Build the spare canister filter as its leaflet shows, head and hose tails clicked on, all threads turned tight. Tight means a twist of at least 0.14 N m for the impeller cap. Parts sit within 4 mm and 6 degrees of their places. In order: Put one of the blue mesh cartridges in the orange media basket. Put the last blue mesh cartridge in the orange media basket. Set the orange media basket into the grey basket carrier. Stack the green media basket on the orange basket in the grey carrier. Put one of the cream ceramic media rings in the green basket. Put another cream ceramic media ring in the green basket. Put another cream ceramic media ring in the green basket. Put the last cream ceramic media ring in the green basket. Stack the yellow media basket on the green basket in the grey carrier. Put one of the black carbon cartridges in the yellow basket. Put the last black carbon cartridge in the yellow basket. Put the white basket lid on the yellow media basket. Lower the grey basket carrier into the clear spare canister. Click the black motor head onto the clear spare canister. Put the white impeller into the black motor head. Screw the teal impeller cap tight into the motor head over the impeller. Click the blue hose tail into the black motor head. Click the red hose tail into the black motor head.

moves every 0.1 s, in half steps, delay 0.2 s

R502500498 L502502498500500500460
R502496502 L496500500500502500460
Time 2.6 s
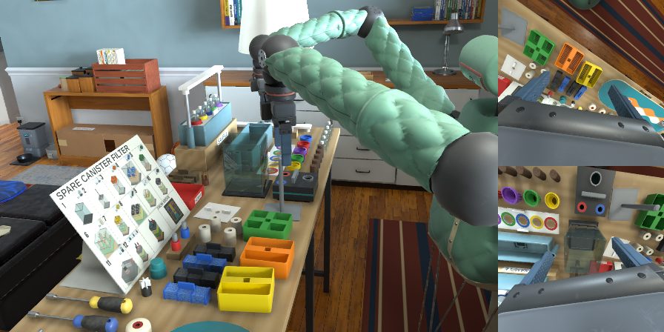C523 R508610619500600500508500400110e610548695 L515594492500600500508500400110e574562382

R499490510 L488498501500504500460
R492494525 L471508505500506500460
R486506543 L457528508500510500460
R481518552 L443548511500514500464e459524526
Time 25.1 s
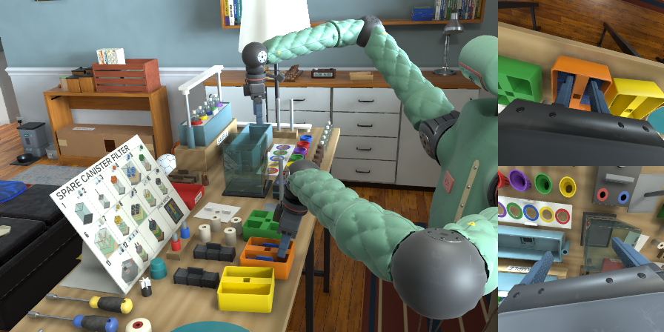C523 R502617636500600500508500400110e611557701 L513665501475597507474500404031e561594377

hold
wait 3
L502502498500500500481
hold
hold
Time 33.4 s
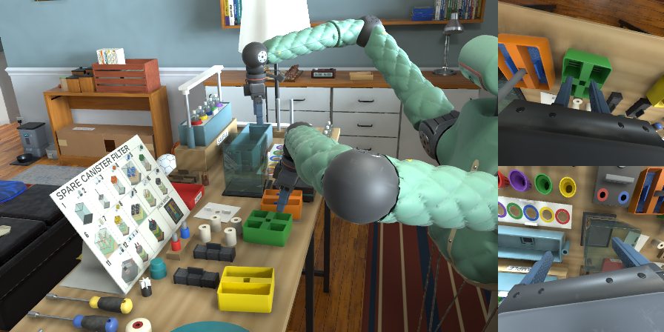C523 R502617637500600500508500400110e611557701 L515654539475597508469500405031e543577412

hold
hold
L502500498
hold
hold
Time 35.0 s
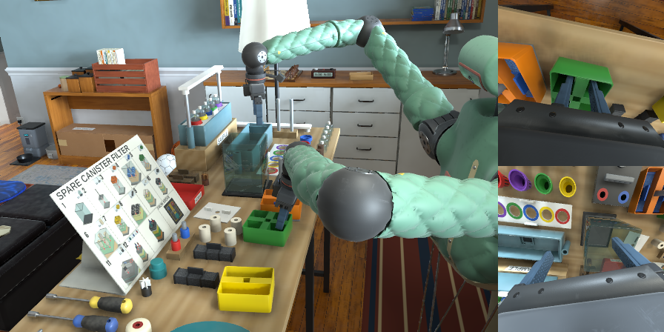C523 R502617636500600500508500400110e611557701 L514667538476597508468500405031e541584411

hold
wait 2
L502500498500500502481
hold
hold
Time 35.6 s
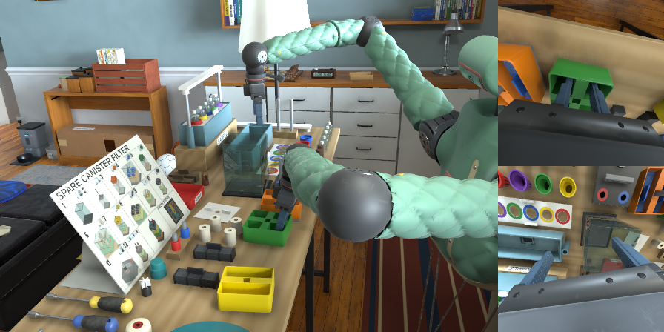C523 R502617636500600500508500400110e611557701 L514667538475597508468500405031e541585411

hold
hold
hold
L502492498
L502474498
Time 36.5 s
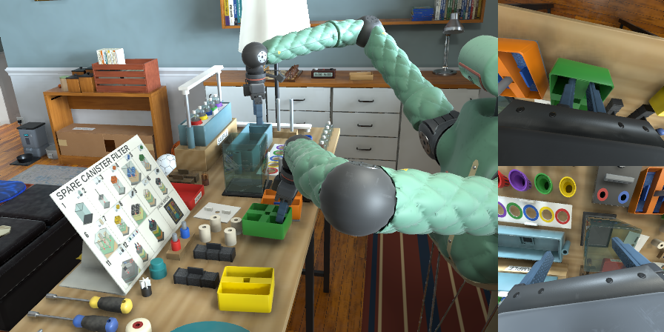C523 R502617636500600500508500400110e611557701 L514659538475596508468500405021e542582411

L512398523500496500500e510450523
L515400532e507452533
L518406540500494500500e506448543
L520412548500492500500e503450553
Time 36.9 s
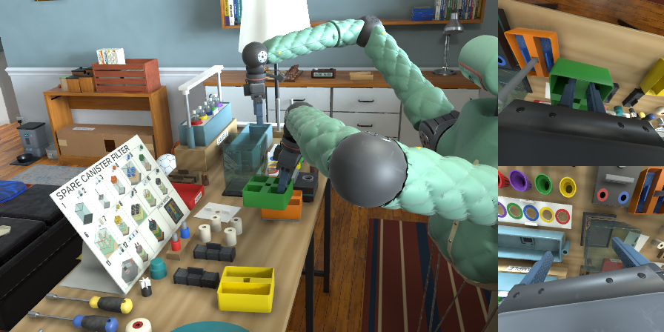C523 R502617637500600500508500400110e611557701 L516638542475597508471500404021e546570413

L525416557500492500500e500452562
L528424563500492502500e499454570
L530436569502490502500e499458578
L529458571502490500500e494468580
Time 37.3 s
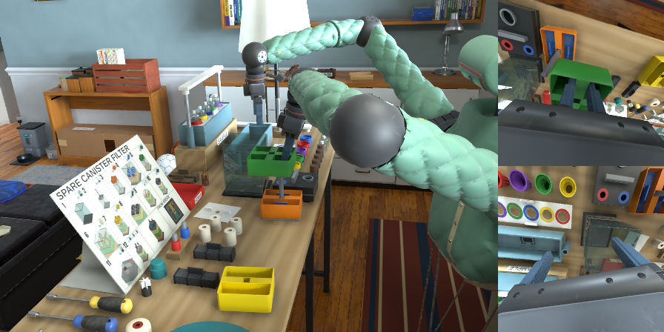C523 R502617637500600500508500400110e611557701 L520618554475597506476500403021e547558423

L526480563500494500500
L522504546500496500500
L513518527
L507520511
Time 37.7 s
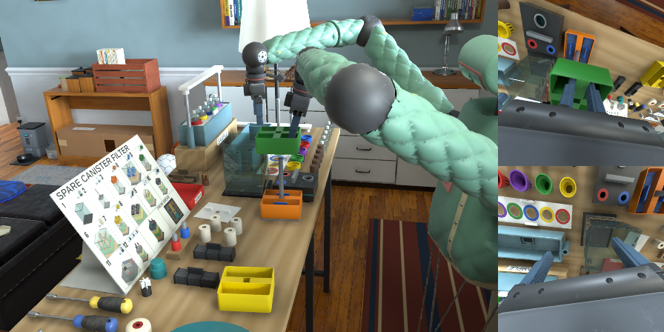C523 R502617637500600500508500400110e611556701 L526611569475597504482499402021e547550439

L504516502
L504508498
hold
hold
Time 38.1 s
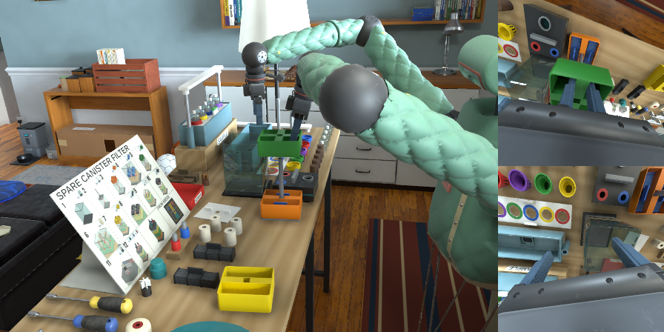C523 R502617636500600500508500400110e611556700 L527614572475597505482500402021e546551443

hold
hold
hold
hold
L502516498
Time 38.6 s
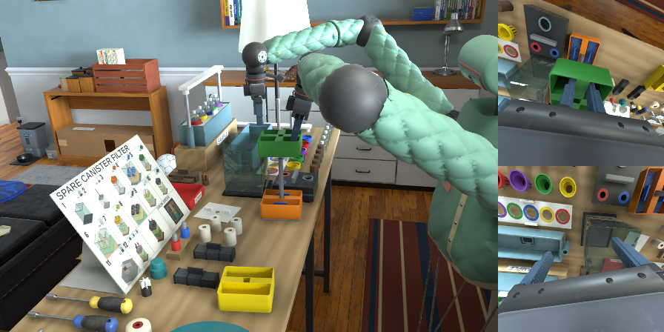C523 R502617637500600500508500400110e611556701 L527614572475597505482500402021e546551443

L502530498
L502534498
L502534498e491512509
L502544498
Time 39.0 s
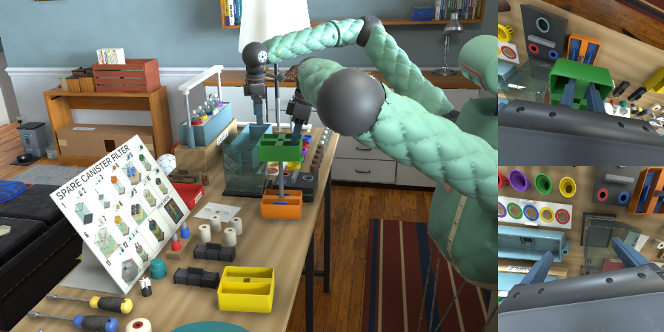C523 R502617637500600500508500400110e611556701 L527619572475597504482500402021e545552444

L502556498
L502570498
L502576498
L502580496e478534516
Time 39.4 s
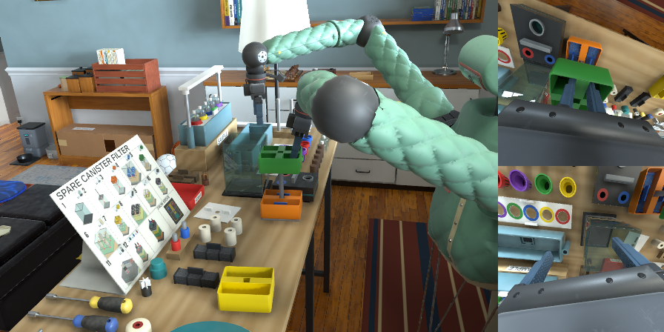C523 R502617637500600500508500400110e611557701 L527629572475597504482500402021e543556445

L502576496
L504566498
L504550498
L502534498
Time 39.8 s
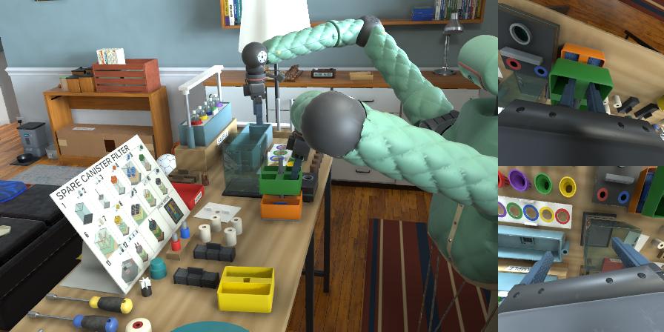C523 R502617637500600500508500400110e611556701 L527647572475597504482500402021e538563446

L502520498
L502510498
hold
hold
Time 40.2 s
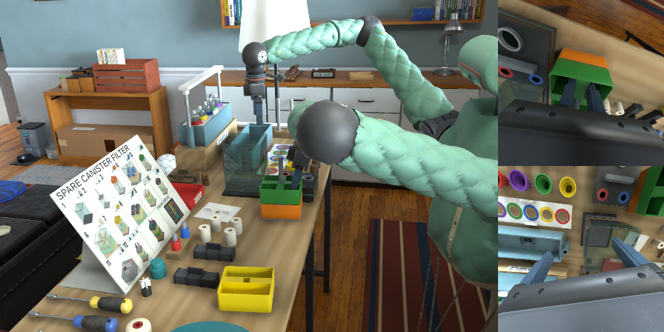C523 R502617637500600500508500400110e611556701 L527653572475597505482500402021e536567448

L502500498500498500523
hold
hold
hold
L502498498
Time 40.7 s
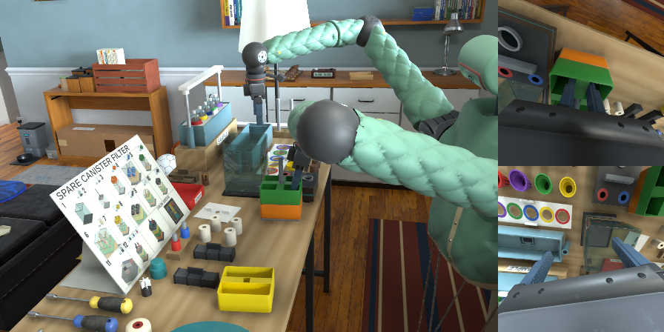C523 R502617637500600500508500400110e611556701 L527653572474597504483500401027e536567448

L502486498
L502468496
L501454486500496500500e511482489
L498450474500490498500e514480479
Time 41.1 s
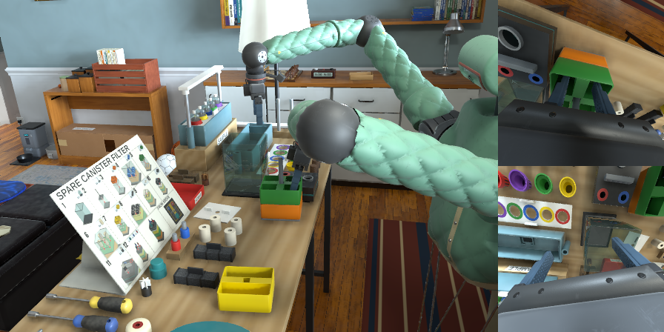C523 R502617637500600500508500400110e611556701 L527652572474597504483500401044e536566448

L492456457500482496500e515484469
L483470442499472492500e514490459
L478482436499468492500
L474490437501466492500
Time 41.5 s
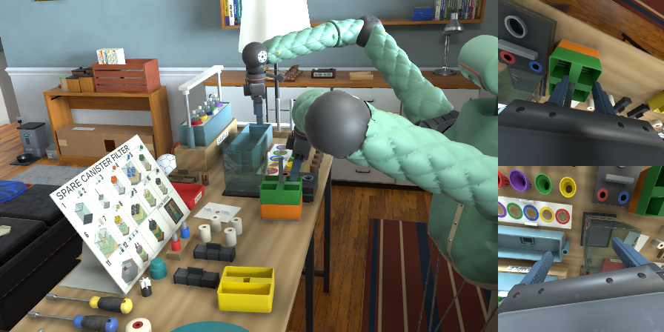C523 R502617637500600500508500400110e611556701 L526642567476597503490500400044e540561442

L471496443501466492500
L469502449501466490500
L466506455503466492500
L464510458503464492500e500512482
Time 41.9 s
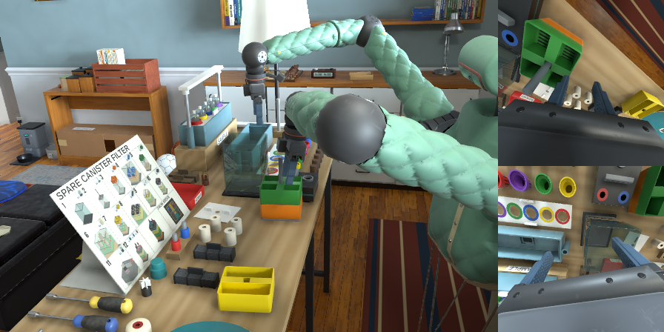C523 R502617636500600500508500400110e611557701 L520639554482598497516500401044e543561432

L459510466503466492500e497512492
L454512474503466492500e492516495
L448518479505466494500
L443520487505466494500
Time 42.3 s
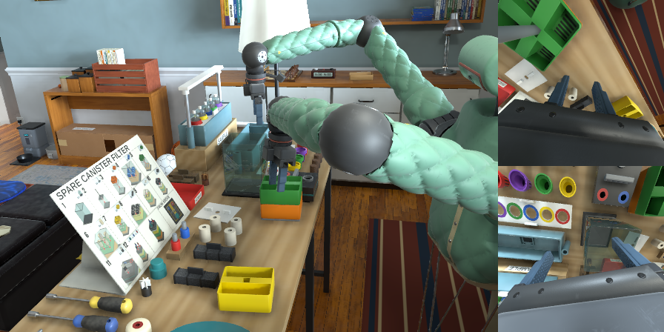C523 R502617637500600500508500400110e611557701 L511641545490599496541500409044e544563426

L438524492505466492500
L434528500505468494500
L433532508504470496500e475532534
L437536512504476496500e474532538
